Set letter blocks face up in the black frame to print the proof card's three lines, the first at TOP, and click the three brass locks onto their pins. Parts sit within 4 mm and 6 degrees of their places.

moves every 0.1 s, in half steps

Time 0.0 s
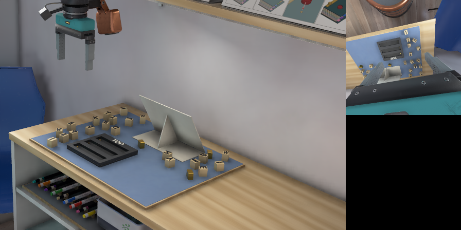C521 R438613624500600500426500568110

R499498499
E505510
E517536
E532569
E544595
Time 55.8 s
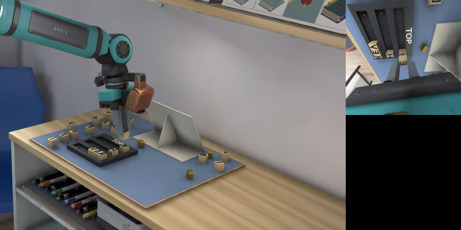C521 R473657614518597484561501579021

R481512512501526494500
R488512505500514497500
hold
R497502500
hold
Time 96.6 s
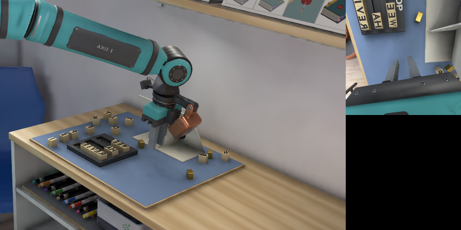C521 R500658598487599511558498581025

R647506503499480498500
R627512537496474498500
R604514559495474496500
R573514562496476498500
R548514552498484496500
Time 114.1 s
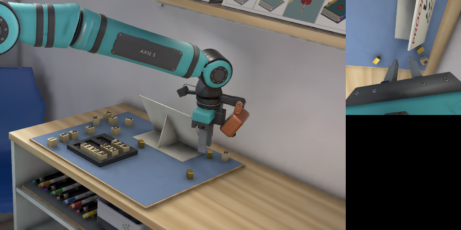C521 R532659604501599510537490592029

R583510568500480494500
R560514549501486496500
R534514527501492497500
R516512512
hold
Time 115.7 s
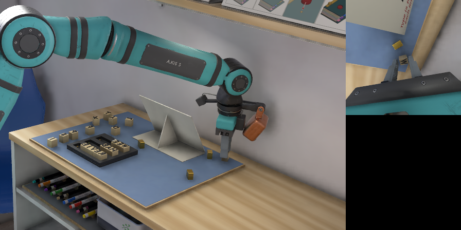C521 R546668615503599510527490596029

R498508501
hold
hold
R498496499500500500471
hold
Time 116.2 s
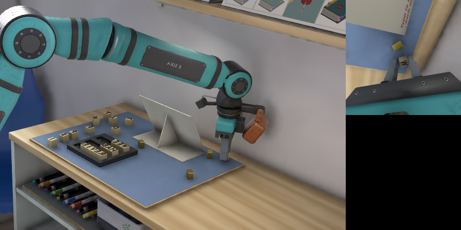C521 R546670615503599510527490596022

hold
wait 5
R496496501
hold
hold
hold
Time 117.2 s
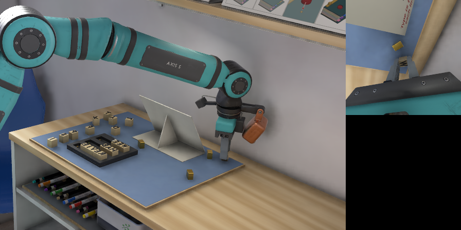C521 R545669615503599510527490596021

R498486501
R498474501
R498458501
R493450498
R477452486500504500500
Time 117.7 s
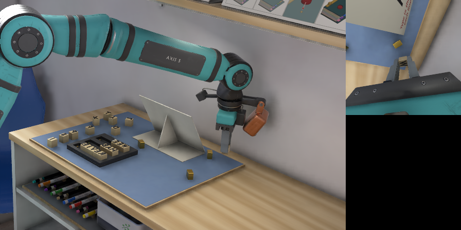C521 R545663615503599510527490596022

R454458469501508502500
R421468443501516504500
R393478424501522504500
R371482414501526504500
R357484418500526504500
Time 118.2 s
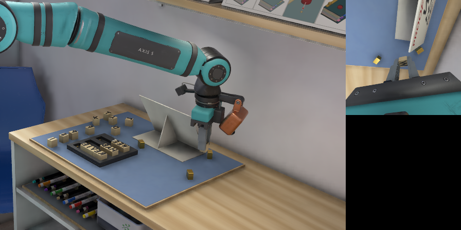C521 R526658601502599511540489591021

R345488450498526505500
R338494483496526506500
R333498516494524505500
R332500533491520505500
R332500544491518505500
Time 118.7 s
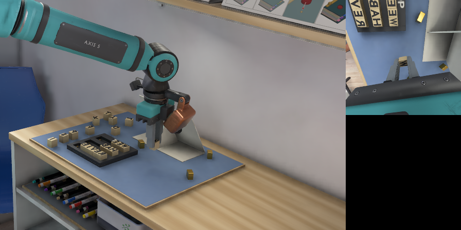C521 R495657599501600508555493583021

R333500548491518504500
R333500550492518503500
R337500548492518503500
R346500547494516502500
R363502541494514502500
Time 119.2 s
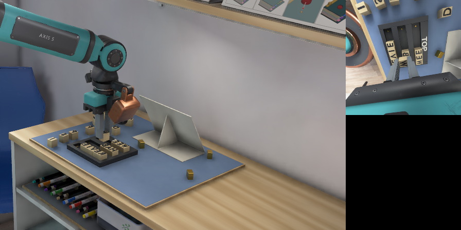C521 R458658610500600501566499575021

R390506532495512504500
R420510524497508503500
R451510515
R474510508499502501500
hold
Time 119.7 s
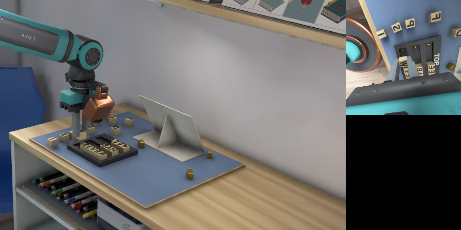C521 R444660614499600499570502571021

R497502500
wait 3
R500498500
hold
R501500499
hold
hold
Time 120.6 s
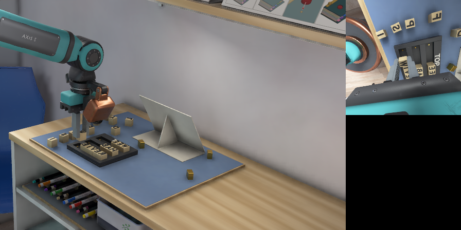C521 R444661614499600498570502571021

hold
R497502500501500499500
R499508501504500499500
R499518501
R500526500
R499528499
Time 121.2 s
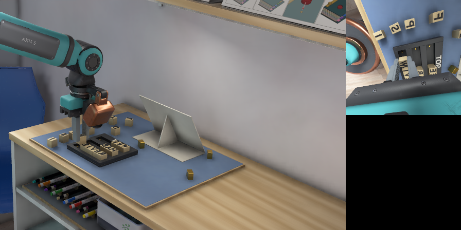C521 R444664614499600500570501571021

R500526497
R500518497
R500514497
R500510497
hold
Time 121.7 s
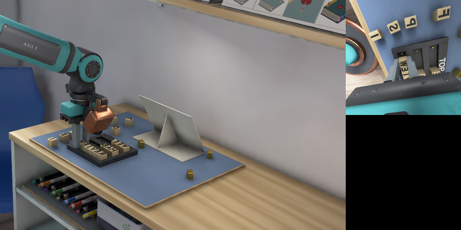C521 R444668614499600500570500571021

hold
hold
R499498499500500500510
R499498499500500500508
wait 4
R499490499
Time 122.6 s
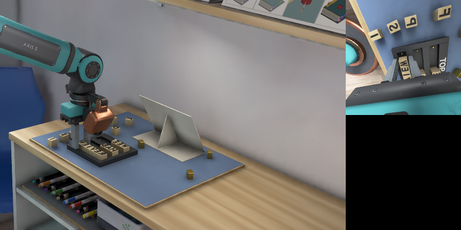C521 R444669614499600500570501571029

R499482499
R499472499
R497468500
R489466503500498500500
R473468507500496500500
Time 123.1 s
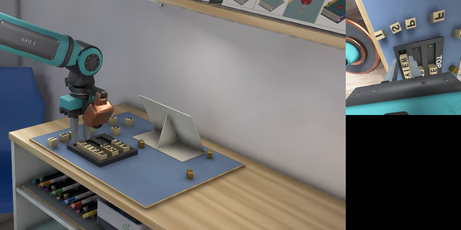C521 R444663614499600500570501572029

R445476512499492499500
R422486517500488497500
R409492520500486500500
R413496520500488500500
R429504516500490500500
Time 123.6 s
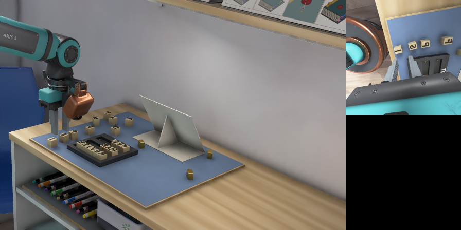C521 R428661618500600500564500577029

R449510511
R474512506501496502500
R488510502
hold
hold
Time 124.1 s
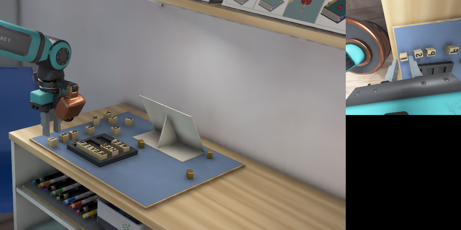C521 R423663619500600500562500579029

R499500498
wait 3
R498504501
R498510501
R498518501
R500522500
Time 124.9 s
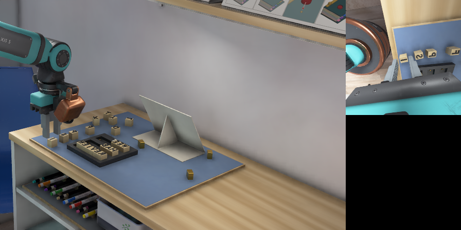C521 R423665619500600500562500579029

R499524498
R499522498
R499514498
R499508498
hold
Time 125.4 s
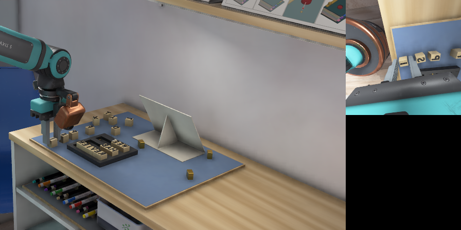C521 R423669620500600500562500579029

hold
R499498498500500500471
hold
hold
hold
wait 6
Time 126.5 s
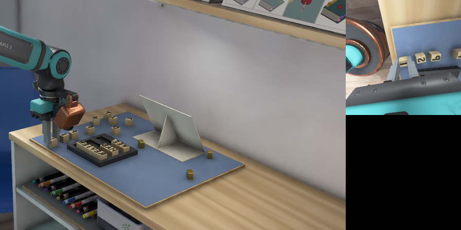C521 R423669619500600500562500579021

R499486498
R499474498
R499460498
R502454499
R513454497
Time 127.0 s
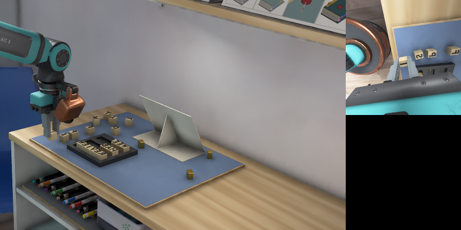C521 R423664619500600500562500579021

R529460495500502500500
R557472491500506500500
R585482489500508500500
R611490485500510500500
R622492482500512500500
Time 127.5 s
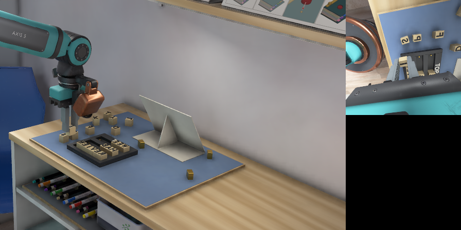C521 R439658618499600500565501576021

R616494482500512500500
R600494484500510497500
R573502487500506497500
R547508491500504497500
R526510495
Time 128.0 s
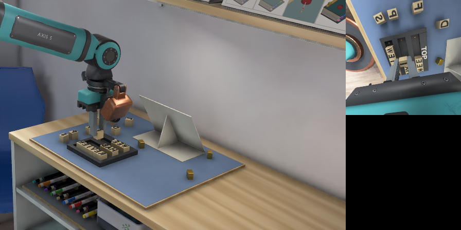C521 R456659615499600500570500572021

R511508497
R504506499
hold
hold
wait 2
R497502500
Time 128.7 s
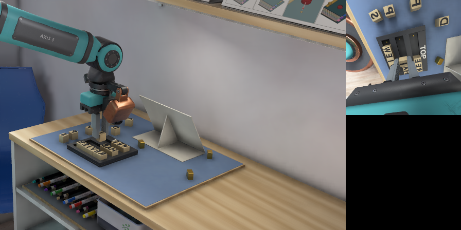C521 R458660615500600500570500571021

R497510500
R499520501
R499526501
R500526500
R499524499
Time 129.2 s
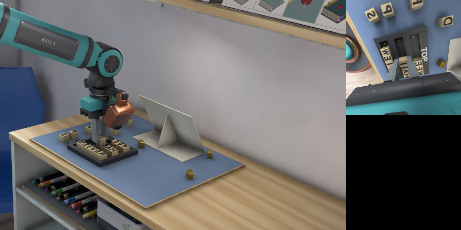C521 R458665615500600500570500571021

R499520496
R500516497
hold
R499504499
R499500499
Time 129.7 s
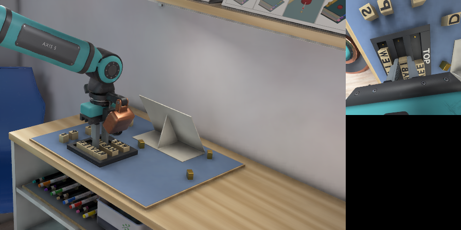C521 R458668615500600500570500571021

R499500499
hold
hold
R499498499501500501510
R499498499501500501508
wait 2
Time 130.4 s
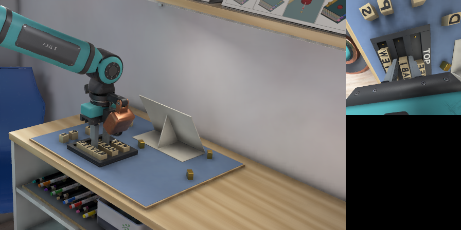C521 R458668615499600501570500571029

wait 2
R499492499
R499484499
R499474499
R499468501
R496466516499490499500
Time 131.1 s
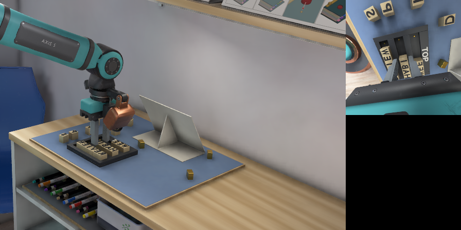C521 R458664615499600501570500572029

R493468532499478499500
R486476563499458499500
R480486592501440499500
R476492618502422499500
R472496632502412499500
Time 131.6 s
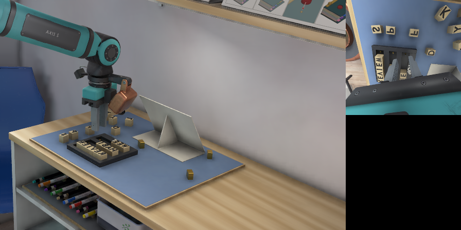C521 R454661632500600500537500593029

R471496638500408500500
R473498637500410500500
R479500624500418500500
R484500605502430500500
R488504577502448500500
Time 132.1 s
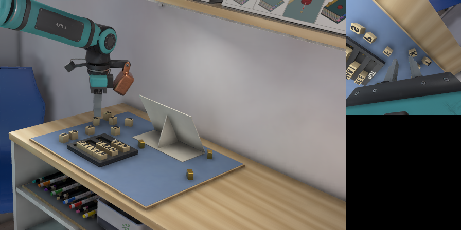C521 R450661657500600499482501598029

R492510553502464500500
R494512530
R498510514502492501500
R499504504
hold
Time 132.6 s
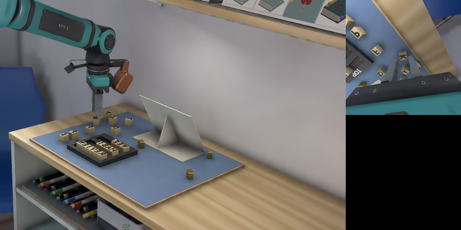C521 R449663664500600500466500594029

R499500497500500500500
R499498497
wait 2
R501504498
R501510498500498500500
R501518498
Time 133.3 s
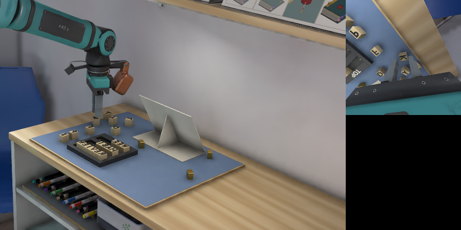C521 R449664664500600500465500594029

R498522499
R498524499
R498522499
R499514497
R499508497
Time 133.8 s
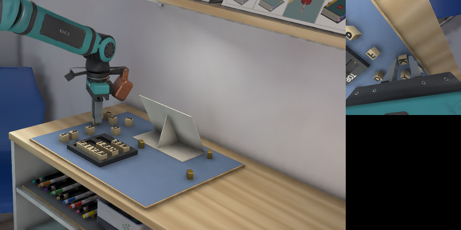C521 R449669664500600500465500594029

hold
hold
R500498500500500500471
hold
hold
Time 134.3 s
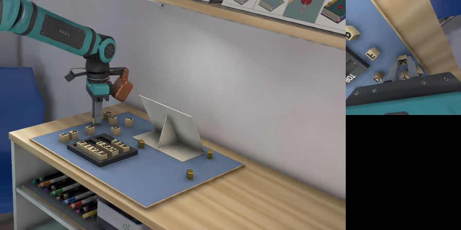C521 R449670664500600500465500594021

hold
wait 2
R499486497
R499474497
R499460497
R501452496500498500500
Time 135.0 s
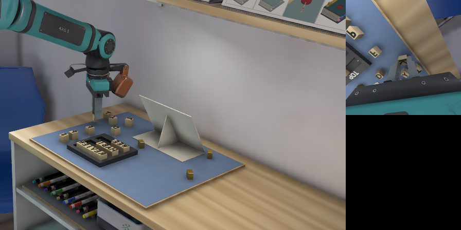C521 R449665664500600500465500594021

R504452489500486500500
R507458475500470500500
R515472456500444500500
R520484441500424500500
R526492430500408500500
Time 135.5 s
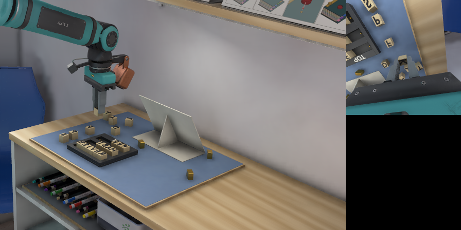C521 R452659657500600500435500576021

R526496425500400500500
R526496422500396500500
R527496422500394500500
R527496422500394500500
R526496423500396500500
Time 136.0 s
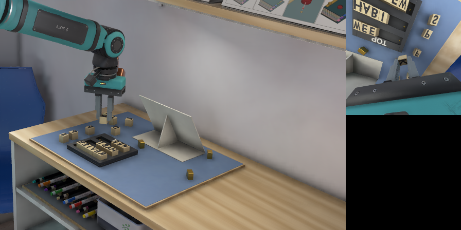C521 R458659641500600500400500510021

R527498422500396500500
R527496423498396500500
R526494429498404500500
R521496437498414499500
R516500450500434500500
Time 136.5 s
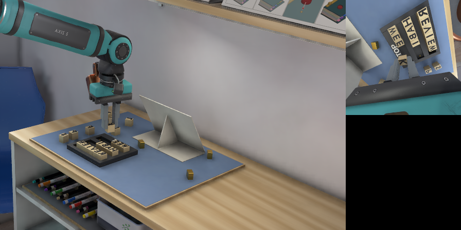C521 R463658626500600500418500442021

R511504464500452500500
R507508478500470500500
R502510489
R500508494499494499500
hold
